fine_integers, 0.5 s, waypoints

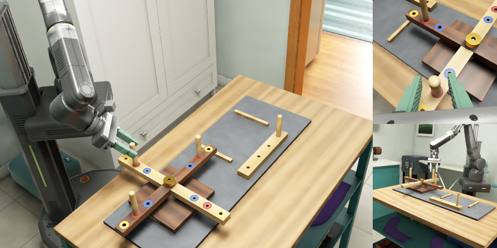R 307 -445 151, 68 -3 -73, -4 -100 0, 38. Camera 485 -1423 1013, -1 78 -63, 100 -4 -8
30738,-44491,15147,29097,-548,11478,3813

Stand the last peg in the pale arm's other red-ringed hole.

31384,-44265,17976,29090,-544,11476,3804
